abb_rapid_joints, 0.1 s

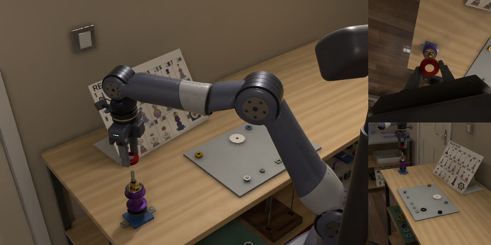R joints -35 40 45 0 95 0, 508 319 231, 0 0 -100, 58 -82 0, 47. Torso joints 426. Base. Camera -347 741 938, 69 -49 -54, -60 -80 -4
MoveAbsJ [-35.3,40.1,45.4,0.0,94.6,0.2], vmax, fine, tool0;
g_MoveTo 46.5;
Set_torso [425.7];
Set_base [0.0,0.0,0.0];

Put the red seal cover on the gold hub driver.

MoveAbsJ [-35.4,40.3,45.2,0.0,94.8,-0.2], vmax, fine, tool0;
g_MoveTo 36.7;
Set_base [0.0,-0.1,0.0];
